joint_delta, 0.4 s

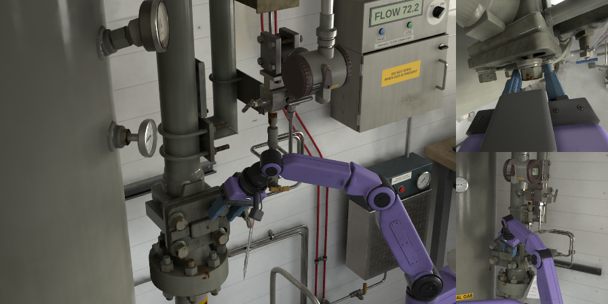R joints -48 29 21 53 -20 73 71, 582 193 1309, 60 -14 -79, -65 -66 -38, 43. Camera 150 1709 2285, 23 -86 -46, -97 -25 -3

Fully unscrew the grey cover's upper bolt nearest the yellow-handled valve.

R503497501493500508497500
